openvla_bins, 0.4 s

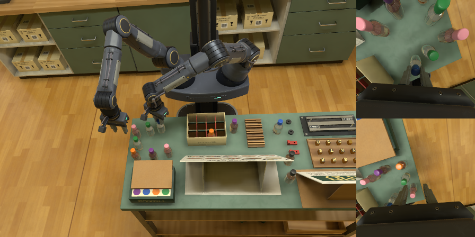R -262 53 1292, 10 55 83, -97 -13 20, 40. L -93 11 1402, 10 55 83, -81 -43 39, 22. Base. Camera 1255, -10 -55 -83

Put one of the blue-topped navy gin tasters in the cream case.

128 128 128 128 128 128 94 128 123 120 128 128 128 0 128 128 128
